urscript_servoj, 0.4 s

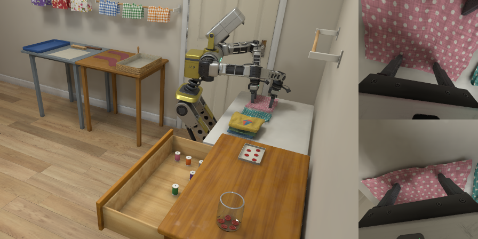R joints 91 -6 -111 50 -71 77 61, 503 47 778, -9 1 -100, -14 -99 0, 98. L joints 99 27 -115 115 -97 67 -100, 377 74 779, 9 -1 -100, -14 -99 0, 80. Torso joints 310. Base. Camera 334 -2033 1644, -21 86 -46, 96 26 5
servoj([1.5811, -0.1124, -1.9409, 0.8750, -1.2372, 1.3391, 1.0709]) # right
rq_move(27) # right
servoj([1.7265, 0.4689, -2.0116, 2.0043, -1.6987, 1.1609, -1.7371]) # left
rq_move(69) # left
set_torso([0.310])
set_base([0.000, 0.000, 0.0000])

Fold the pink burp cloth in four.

servoj([1.6162, -0.1030, -1.9239, 0.8951, -1.2253, 1.3664, 1.0801]) # right
rq_move(129) # right
servoj([1.7614, 0.4820, -1.9819, 2.0133, -1.6431, 1.1936, -1.7596]) # left
rq_move(130) # left
set_base([0.000, 0.000, -0.0002])
